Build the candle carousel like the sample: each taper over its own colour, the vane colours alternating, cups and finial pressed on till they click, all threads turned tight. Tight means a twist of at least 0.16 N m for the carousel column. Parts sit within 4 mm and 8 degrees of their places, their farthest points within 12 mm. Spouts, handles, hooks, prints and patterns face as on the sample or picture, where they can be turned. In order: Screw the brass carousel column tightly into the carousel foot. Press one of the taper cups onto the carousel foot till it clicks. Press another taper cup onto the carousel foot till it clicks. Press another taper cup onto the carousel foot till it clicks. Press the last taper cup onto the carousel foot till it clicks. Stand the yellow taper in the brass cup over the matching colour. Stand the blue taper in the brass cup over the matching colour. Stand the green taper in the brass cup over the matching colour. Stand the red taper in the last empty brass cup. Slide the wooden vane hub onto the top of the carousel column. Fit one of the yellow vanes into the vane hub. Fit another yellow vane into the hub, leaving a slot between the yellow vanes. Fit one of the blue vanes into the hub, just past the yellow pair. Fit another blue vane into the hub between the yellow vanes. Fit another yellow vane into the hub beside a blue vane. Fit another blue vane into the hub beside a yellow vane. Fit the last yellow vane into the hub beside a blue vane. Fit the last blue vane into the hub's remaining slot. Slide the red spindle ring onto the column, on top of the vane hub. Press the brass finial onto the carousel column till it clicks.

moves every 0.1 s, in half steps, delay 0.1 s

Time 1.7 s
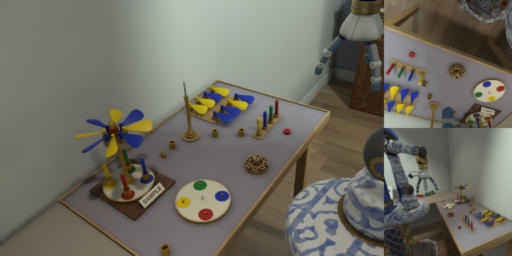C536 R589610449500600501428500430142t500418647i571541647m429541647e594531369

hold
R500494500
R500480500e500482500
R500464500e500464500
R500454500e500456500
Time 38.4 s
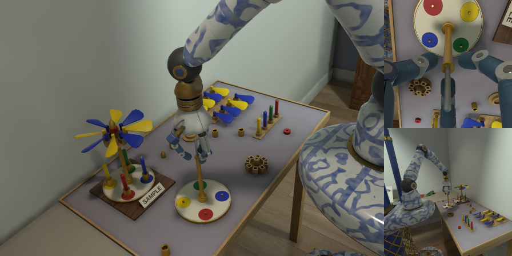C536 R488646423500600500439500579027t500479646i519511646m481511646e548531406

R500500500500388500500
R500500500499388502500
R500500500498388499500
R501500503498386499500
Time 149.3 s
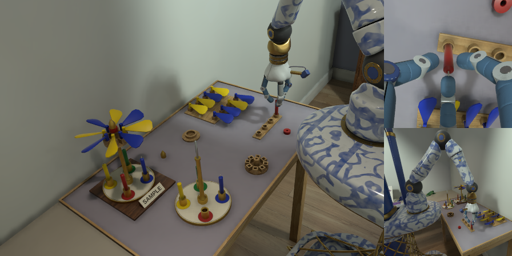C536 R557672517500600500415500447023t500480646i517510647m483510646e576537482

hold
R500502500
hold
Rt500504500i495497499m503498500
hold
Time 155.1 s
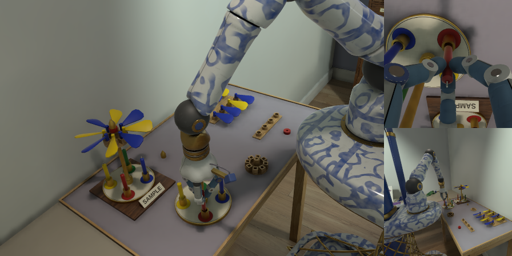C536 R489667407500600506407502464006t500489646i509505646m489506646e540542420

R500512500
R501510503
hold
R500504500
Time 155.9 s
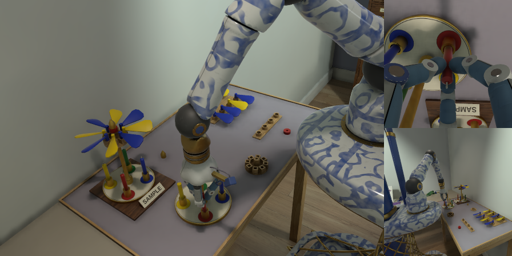C536 R489669407500600506407502464006t500489646i509505645m489506646e539544420

R501518503
R501518503
R500516500
hold
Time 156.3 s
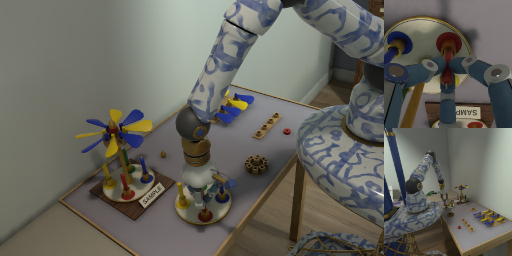C536 R489671407499600505407501464006t500489645i508505645m489506645e538545419

R501512503500500500500i485493491m516492490
R501506503i485492491m516492491
R501502503t500506497i492496496m508496496
Rt500500499i499500500m500499500
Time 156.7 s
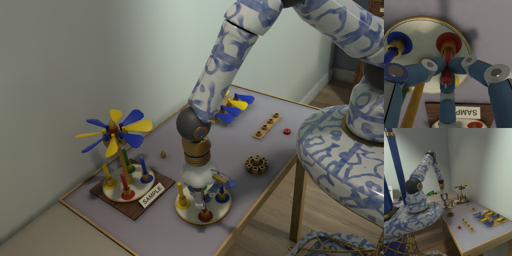C536 R489671407499600505407501464006t500488646i508505645m489506645e538545419

R500502500t500499500i501500500m499500500
Rt500499500i501501500m499501500
Rt500498500i502501500m499501500
Rt500497500m498501500
Rt500495500i506504500m495503500
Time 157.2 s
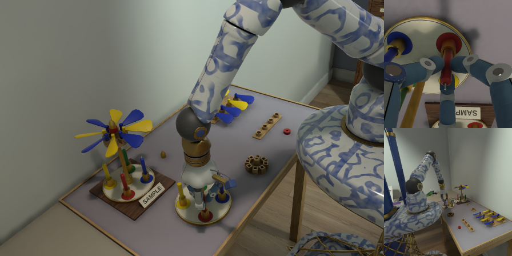C536 R489672407499600506407501464011t500486646i510506645m487507646e538545419

Ri506504501
Rt500497501m497502501
R500488500
R500466500m500501501
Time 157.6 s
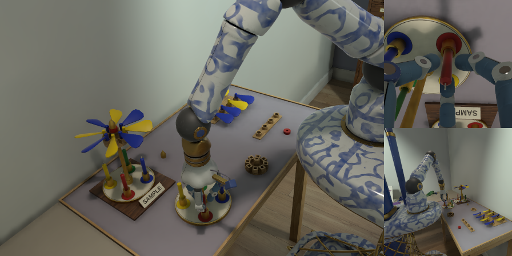C536 R489672407499600506407501464021t500481646i516509646m483509646e538545419

R506436499t500499500
R515406496
R533400493t500496500i504502500m497502500
R553418492
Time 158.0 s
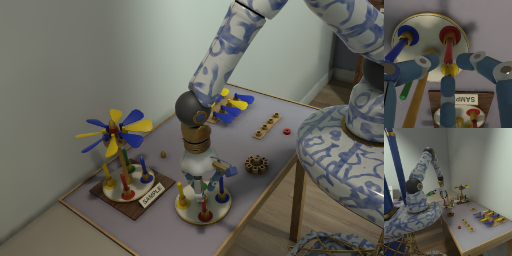C536 R490659407499600505407501464023t500480647i517510646m483510647e545537421

R565448500
R569480519
R562512548
R552536580
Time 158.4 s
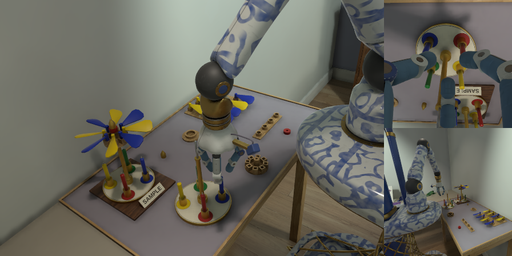C536 R503647408499600505407501464030t500477647i520512646m480512647e559527423

R546550600498500499500
R542554610494498498500
R541554614492498497500
R545554609494498498500
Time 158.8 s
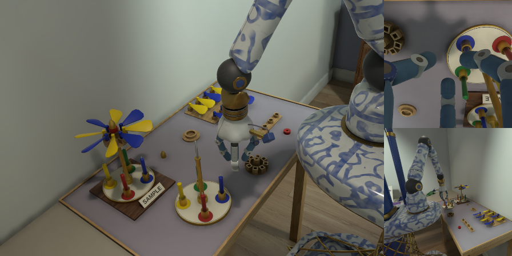C536 R514656428499600503407500464031t500477647i520512646m480512647e559526432

R553556600
R561556589
R553550564500500500500
R537542539
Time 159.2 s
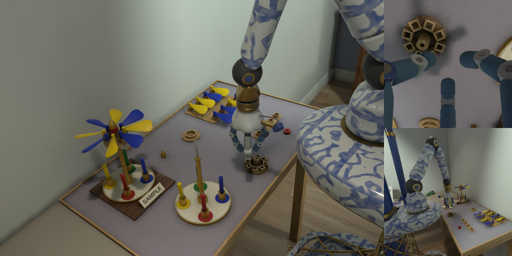C536 R525669450500600500407500463031t500477647i520512646m480512647e555530446

R519528518
R507512504
hold
hold
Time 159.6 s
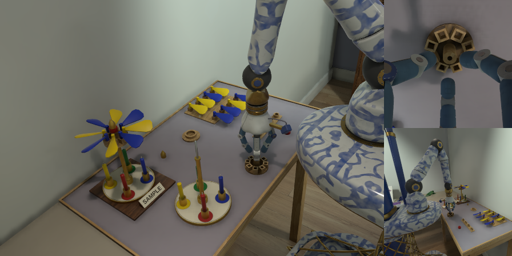C536 R530675455500600500407500463031t500477647i520512646m480512647e552534451

R500500500
hold
R501508498
R499522497
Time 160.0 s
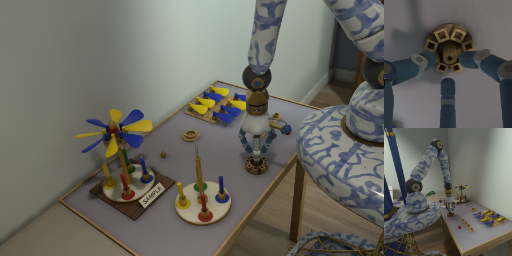C536 R530675455500600500407500463031t500477647i520512646m480512647e552534451

R499532497
R498530499
R500518500
R500508500
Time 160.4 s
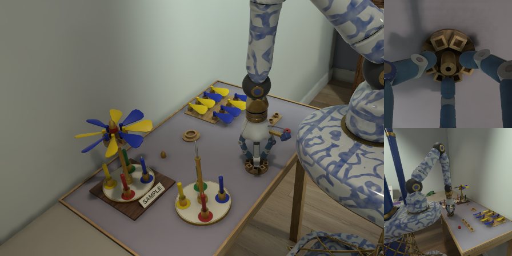C536 R530681455500600500407500463031t500477647i520512646m480512647e546538451

hold
Rt500503500i498499500m502499500
Rt500509500i493496500m507496500
Rt500505500i497498500m503498500
Rt500506498i492496497m508495497
